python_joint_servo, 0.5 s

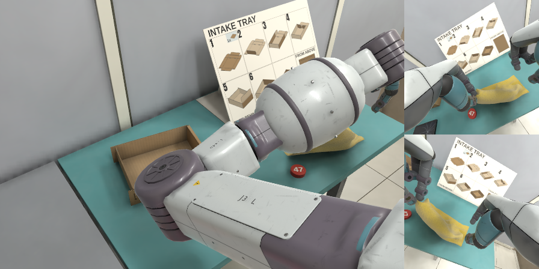R joints 77 100 -75 138 43 -46 69, 487 -410 133, 1 11 -99, 99 -12 0, 17, tips 21 32 153, 23 85 155, 9 54 93. L joints 86 6 -80 119 28 -107 90, 507 -239 157, -2 -9 -100, -99 11 1, 0, tips 22 -41 152, 28 -58 153, 9 -56 78. Torso joints 467. Base. Camera 164 459 710, 58 -50 -65, -66 -75 -1
right.servo_j([1.338, 1.740, -1.311, 2.412, 0.756, -0.797, 1.204])
right.gripper.move(0.017)
right.move_thumb(0.021, 0.032, 0.153)
right.move_index(0.023, 0.085, 0.155)
right.move_middle(0.009, 0.054, 0.093)
left.servo_j([1.497, 0.108, -1.390, 2.085, 0.496, -1.872, 1.569])
left.gripper.move(0.000)
left.move_thumb(0.022, -0.041, 0.152)
left.move_index(0.028, -0.058, 0.153)
left.move_middle(0.009, -0.056, 0.078)
torso.move(0.467)
base.move(0.000, 0.000, 0.000)

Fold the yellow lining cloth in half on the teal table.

right.servo_j([1.310, 1.699, -1.346, 2.399, 0.663, -0.785, 1.273])
right.gripper.move(0.034)
right.move_thumb(0.022, 0.020, 0.153)
right.move_index(0.022, 0.096, 0.155)
right.move_middle(0.009, 0.055, 0.093)
left.move_thumb(0.023, -0.056, 0.148)
left.move_index(0.028, -0.045, 0.148)
